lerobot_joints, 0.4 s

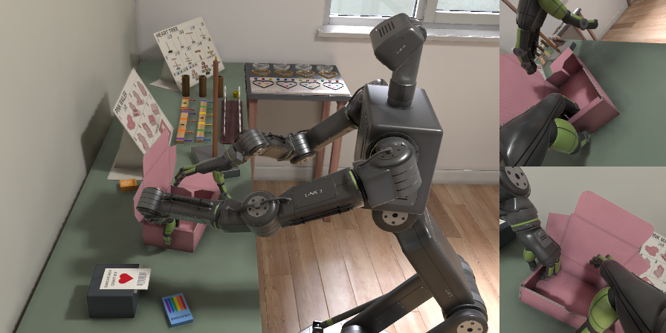R joints 43 15 -51 105 9 -86 64, 534 -10 902, 18 20 -96, 98 -10 16, 96, tips 15 -37 106, 21 129 107, 4 130 108, -12 131 105, -31 125 84. L joints 66 12 -56 32 92 -76 -88, 606 102 813, 6 -2 -100, 8 100 -1, 5, tips 15 -40 122, 20 -59 124, 4 -60 123, -12 -60 121, -27 -61 109. Torso joints 409. Base. Camera 263 1307 1755, 9 -87 -49, -99 -12 4
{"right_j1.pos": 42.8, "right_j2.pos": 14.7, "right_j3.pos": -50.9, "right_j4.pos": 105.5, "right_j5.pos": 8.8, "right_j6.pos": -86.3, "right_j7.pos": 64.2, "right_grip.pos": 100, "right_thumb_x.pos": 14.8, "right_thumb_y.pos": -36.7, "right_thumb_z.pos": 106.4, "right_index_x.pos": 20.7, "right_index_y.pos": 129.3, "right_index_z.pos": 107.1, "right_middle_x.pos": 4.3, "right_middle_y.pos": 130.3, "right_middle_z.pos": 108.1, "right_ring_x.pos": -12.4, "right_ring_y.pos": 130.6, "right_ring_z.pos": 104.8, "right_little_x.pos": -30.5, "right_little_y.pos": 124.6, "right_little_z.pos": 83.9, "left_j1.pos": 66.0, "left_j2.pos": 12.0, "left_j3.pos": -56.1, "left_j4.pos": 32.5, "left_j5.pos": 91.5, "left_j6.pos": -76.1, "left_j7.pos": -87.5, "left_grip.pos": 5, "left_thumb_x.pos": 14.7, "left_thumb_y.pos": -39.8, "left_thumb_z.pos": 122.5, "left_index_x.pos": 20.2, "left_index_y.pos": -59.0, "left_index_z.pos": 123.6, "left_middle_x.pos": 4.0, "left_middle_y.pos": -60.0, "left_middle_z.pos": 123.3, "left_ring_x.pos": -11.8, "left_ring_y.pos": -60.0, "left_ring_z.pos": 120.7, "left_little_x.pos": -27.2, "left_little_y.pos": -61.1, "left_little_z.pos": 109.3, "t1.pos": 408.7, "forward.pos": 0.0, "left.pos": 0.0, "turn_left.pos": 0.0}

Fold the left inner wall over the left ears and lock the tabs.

{"right_j1.pos": 47.7, "right_j2.pos": 2.7, "right_j3.pos": -56.0, "right_j4.pos": 99.2, "right_j5.pos": 13.4, "right_j6.pos": -100.6, "right_j7.pos": 67.1, "right_grip.pos": 100, "right_thumb_x.pos": 14.7, "right_thumb_y.pos": -36.8, "right_thumb_z.pos": 106.3, "right_index_x.pos": 20.9, "right_index_y.pos": 129.1, "right_index_z.pos": 107.1, "right_middle_x.pos": 4.3, "right_middle_y.pos": 130.3, "right_middle_z.pos": 108.5, "right_ring_x.pos": -12.3, "right_ring_y.pos": 129.9, "right_ring_z.pos": 104.5, "right_little_x.pos": -30.4, "right_little_y.pos": 124.6, "right_little_z.pos": 83.8, "left_j1.pos": 65.8, "left_j2.pos": 11.8, "left_j3.pos": -56.2, "left_j4.pos": 31.9, "left_j5.pos": 91.4, "left_j6.pos": -76.0, "left_j7.pos": -87.9, "left_grip.pos": 1, "left_thumb_x.pos": 15.5, "left_thumb_y.pos": -50.5, "left_thumb_z.pos": 118.4, "left_index_x.pos": 20.2, "left_index_y.pos": -51.0, "left_index_z.pos": 121.6, "left_middle_x.pos": 4.1, "left_middle_y.pos": -56.0, "left_middle_z.pos": 121.3, "left_ring_x.pos": -12.0, "left_ring_y.pos": -58.2, "left_ring_z.pos": 120.1, "left_little_x.pos": -27.2, "left_little_y.pos": -60.1, "left_little_z.pos": 109.3, "t1.pos": 407.8, "forward.pos": 0.1, "left.pos": -0.1, "turn_left.pos": 0.0}
